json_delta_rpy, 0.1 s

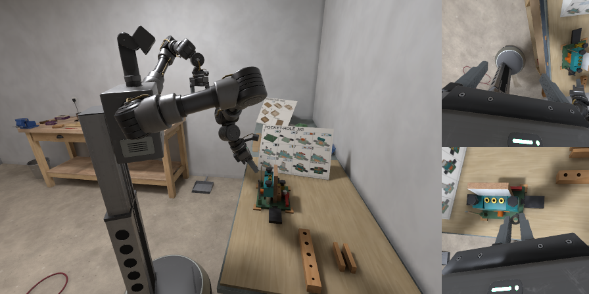R 520 -177 226, 52 -10 -85, -19 -98 0, 18. L 359 261 488, 0 0 -100, 57 -82 0, 110. Base. Camera 189 -998 691, 20 91 -37, 97 -23 -5

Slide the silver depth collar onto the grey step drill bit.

{"right": {"position": {"x": 0.1, "y": 0.2, "z": -7.2}, "grip": 0.00}}
